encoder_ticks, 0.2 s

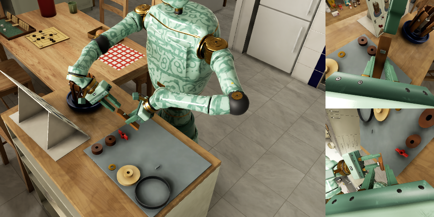R joints 84 1 -70 47 148 -110 45, 506 75 202, -41 57 -71, 42 -58 -70, 30. L joints 83 58 -92 123 -127 45 6, 470 128 145, 42 -57 -71, -81 -59 0, 27. Torso joints 377. Base. Camera 1035 870 1033, -54 -52 -66, -71 70 4
3007,2056,1257,2579,3728,801,2558,30,2992,2712,996,3443,602,2565,2119,27,377,0,0,2048

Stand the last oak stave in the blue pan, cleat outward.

2994,2040,1258,2557,3718,807,2536,25,2993,2713,996,3442,603,2564,2118,0,376,0,0,2048
